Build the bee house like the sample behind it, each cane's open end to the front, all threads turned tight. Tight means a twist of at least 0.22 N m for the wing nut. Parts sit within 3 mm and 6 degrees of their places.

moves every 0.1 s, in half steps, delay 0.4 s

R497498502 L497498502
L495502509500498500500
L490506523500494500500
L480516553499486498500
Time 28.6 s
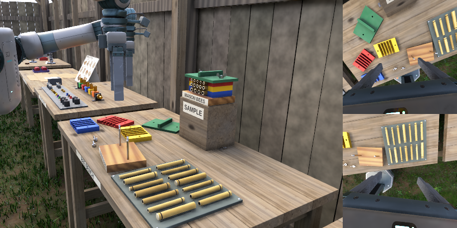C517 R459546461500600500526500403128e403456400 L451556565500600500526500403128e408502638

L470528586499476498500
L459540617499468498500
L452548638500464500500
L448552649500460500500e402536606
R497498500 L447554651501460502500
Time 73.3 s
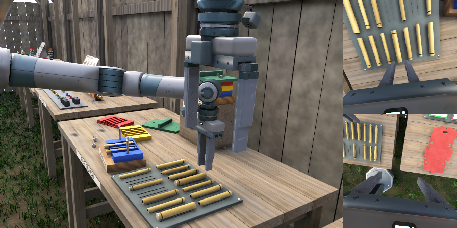C517 R517546377500600500551500414128e481456303 L529614484499600499450500586034e445543502

hold
L497502502
L497512502
L497524502
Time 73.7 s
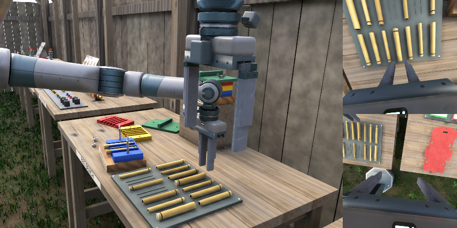C517 R517546377500600500551500414128e481456303 L529614484500600500449500586034e445543502

L498532501
L497534500
L497532500
L496526501
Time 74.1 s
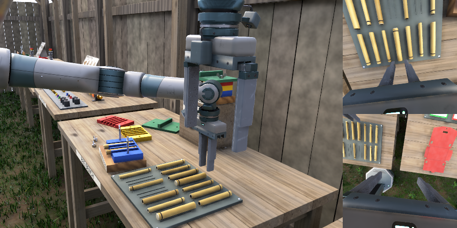C517 R517546377500600500551500414128e481456303 L529615484500600500449500586034e445544501

hold
hold
hold
L497498500500500500479
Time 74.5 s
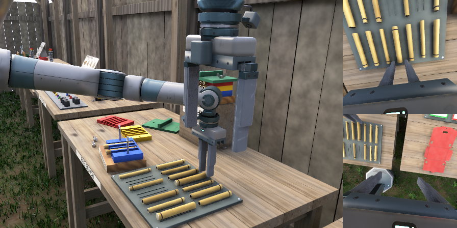C517 R517546377500600500551500414128e481456303 L529621484500600500449500586034e445547500

hold
hold
hold
hold
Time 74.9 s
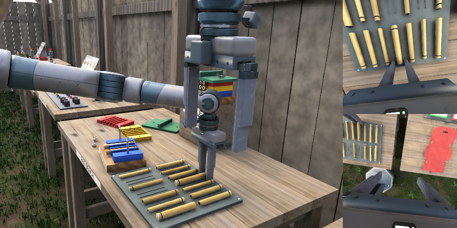C517 R517546377500600500551500414128e481456303 L529623484500600500449500586034e445547500

L496498501500500500492
hold
hold
hold
hold
L494498502
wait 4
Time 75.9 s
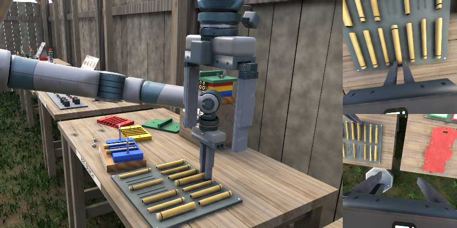C517 R517546377500600500551500414128e481456303 L529623484500600500449500586018e445547500

L496484501
L492466503500504500500
L477438513500522500500
L454420525500544500500
L425428543500574500500
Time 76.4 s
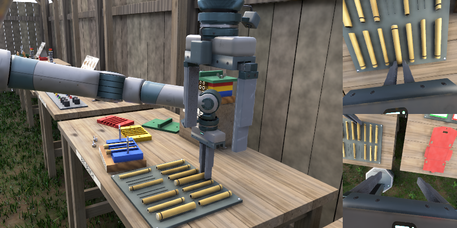C517 R517546377500600500551500414128e481456303 L529622484500600500449500586018e445547500

L400448557498596501500
L384470566498612501500
L378482571500620503500
L377486569500622503500
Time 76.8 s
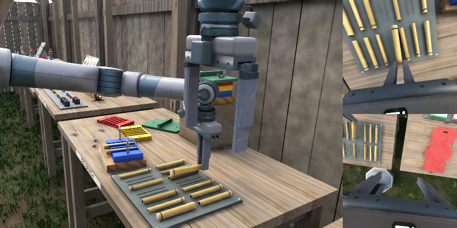C517 R517546377500600500551500414128e481456303 L524612487501600501466499594018e441543510

L375488571500624503500
L376488568500624503500
L374488566500624503500
L374488562500624503500
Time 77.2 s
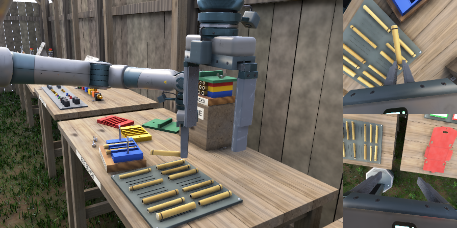C517 R517546377500600500551500414128e481456303 L506608498501600501529499596018e426541529

L371490559500624503500
L371492552500624503500
L369494546500622503500
L366496535500622503500
